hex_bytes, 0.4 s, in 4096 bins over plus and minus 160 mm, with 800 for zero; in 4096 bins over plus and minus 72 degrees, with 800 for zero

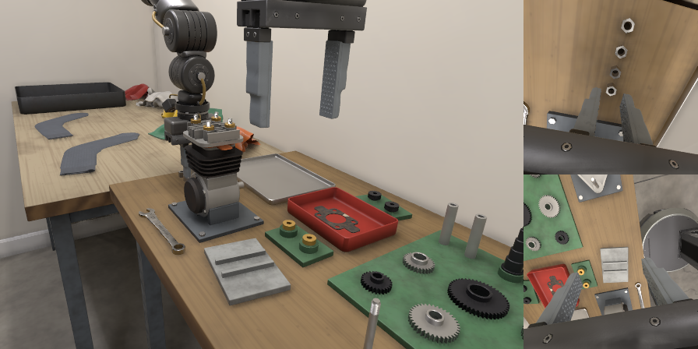R 37 73 357, 0 100 0, -84 0 -54, 76. L -137 298 751, 0 100 0, 84 0 55, 26. Base. Camera 339, 1 37 93, 100 -3 0

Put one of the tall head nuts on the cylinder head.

8008008008008008004FF8087FE8EC7FC8147F1C42800800800
